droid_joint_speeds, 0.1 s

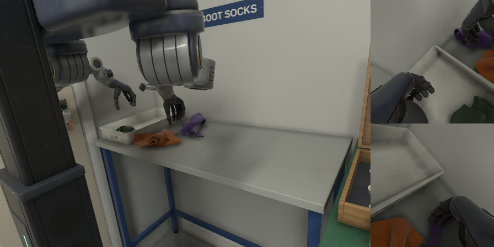R joints -32 78 -81 35 48 -62 55, 535 265 74, -4 -1 -100, 94 34 -4, 39, tips 15 20 125, 21 74 125, 4 74 125, -12 75 122, -27 77 109. L joints 94 73 -76 92 83 -69 -17, 441 480 152, 0 0 -100, -99 17 0, 69, tips 15 -5 125, 21 -89 125, 4 -89 125, -13 -89 122, -28 -90 109. Torso joints 605. Base. Camera -247 -522 384, 71 64 -29, 64 -76 -11

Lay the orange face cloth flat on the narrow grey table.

[-0.03, 0.00, -0.01, -0.05, -0.02, 0.03, -0.01, 0.59, 0.000, 0.000, 0.000, 0.000, 0.000, 0.000, 0.000, 0.000, 0.000, 0.000, 0.000, 0.000, 0.000, 0.000, 0.000, 0.01, -0.01, 0.02, -0.03, 0.05, -0.01, -0.06, 0.29, 0.000, 0.000, 0.000, 0.000, 0.000, 0.000, 0.000, 0.000, 0.000, 0.000, 0.000, 0.000, 0.000, 0.000, 0.000, 0.000, 0.000, 0.000, 0.00]
